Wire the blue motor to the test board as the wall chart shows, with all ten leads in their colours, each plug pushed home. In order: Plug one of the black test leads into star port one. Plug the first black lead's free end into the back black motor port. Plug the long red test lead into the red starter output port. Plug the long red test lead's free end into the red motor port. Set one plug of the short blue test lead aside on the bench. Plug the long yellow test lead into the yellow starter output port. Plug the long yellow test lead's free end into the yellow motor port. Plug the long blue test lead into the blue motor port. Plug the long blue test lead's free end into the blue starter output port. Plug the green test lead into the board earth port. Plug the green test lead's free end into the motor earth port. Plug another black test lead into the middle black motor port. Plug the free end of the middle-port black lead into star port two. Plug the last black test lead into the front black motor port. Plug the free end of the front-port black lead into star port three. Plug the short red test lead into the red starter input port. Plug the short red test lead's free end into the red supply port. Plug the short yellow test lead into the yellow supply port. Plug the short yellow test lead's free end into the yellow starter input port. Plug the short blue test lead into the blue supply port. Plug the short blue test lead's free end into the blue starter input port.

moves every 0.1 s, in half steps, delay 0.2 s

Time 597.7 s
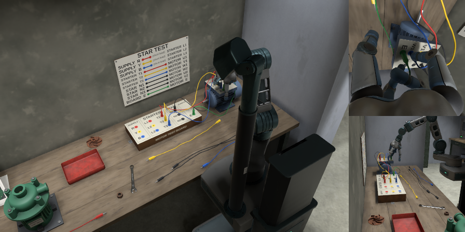C541 R555759611500591542499458591054t500404656i525500658m500476598r482500657e572667522

Ri486500493r514500491
Ri488500494r514500491
Ri487500493r514500490
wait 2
R500506500
R500512500
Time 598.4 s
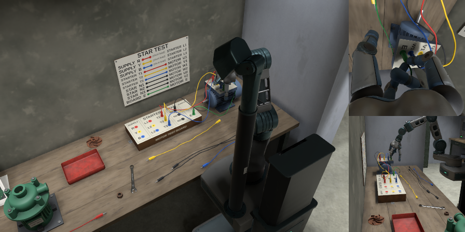C541 R555759611500591542499458591054t500404656i513500652m500476598r493500651e572667522

R500518497
R500524497
R501526498
R501530498
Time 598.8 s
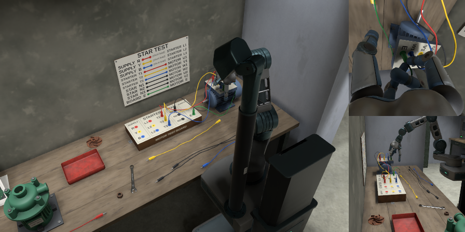C541 R555760611499590543500457590054t500404656i512500652m500476598r493500651e572667523

R501532498496500499500
R500530497
R498534499
R500536497
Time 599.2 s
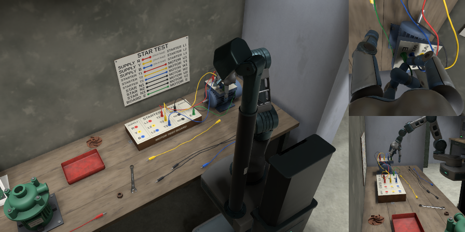C541 R555761612499590544500456590054t500404656i512500651m500476598r493500650e572667523

R500536497
R500534497
R500528497
R500522497
R500514497
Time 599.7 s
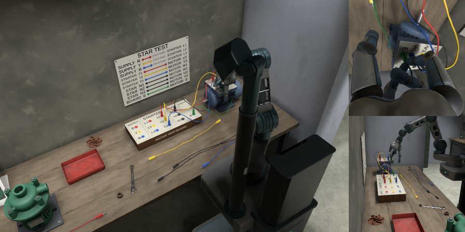C541 R555762612499590544500456590054t500404656i512500651m500476598r493500649e572667524

R500510497
R498510499
hold
hold
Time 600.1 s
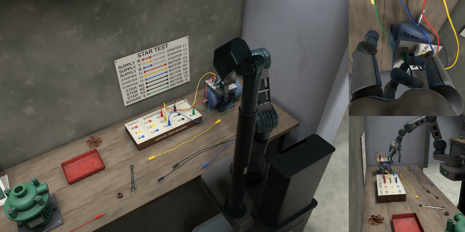C541 R555761612499590543500457590054t500404656i512500651m500476598r493500650e572667523

Ri507500499r492500500
Rr493500500
Ri507500499r493500500
Ri508500500r491500501
Ri505500502r490500504
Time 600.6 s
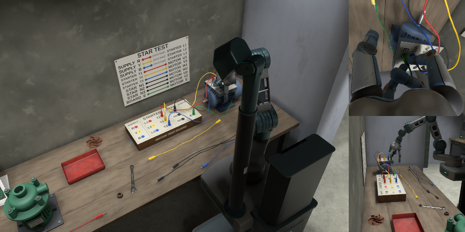C541 R555763611500591542499458591054t500404656i517500650m500476598r488500650e572667524

Ri500500503r496500504
Ri494500501r502500502
Ri494500501r503500502
Ri497500502r501500502
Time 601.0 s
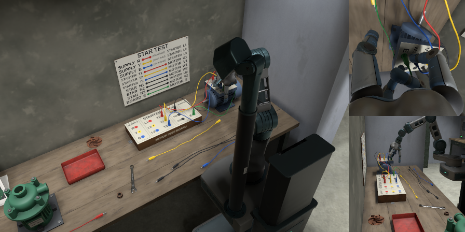C541 R555763611500591542499458591054t500404656i521500653m500476598r480500653e572667524

Rr499500503
Ri501500503r498500503
Ri503500503
R501498498
R500486497
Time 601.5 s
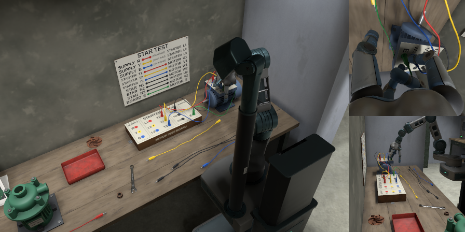C541 R555763611500591542499458591054t500404656i518500655m500476598r480500657e572667524

R499472494
R499452492
R501434490
R500416487e515488463
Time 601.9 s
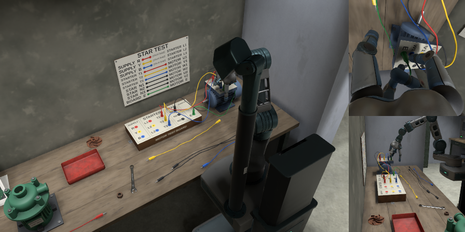C541 R555759610500591542499458591054t500404656i520500657m500476598r480500658e572667522

R500410487e514490465
R501426490
R499452494
R500478497
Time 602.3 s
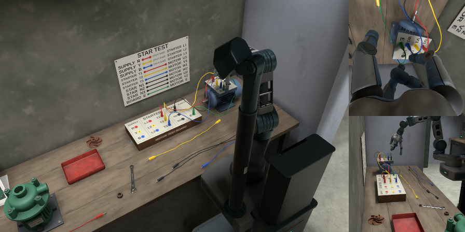C541 R555741608499591542499458591054t500404656i520500657m500476598r480500658e575664514

hold
hold
hold
Rt500507501
Rt500524506
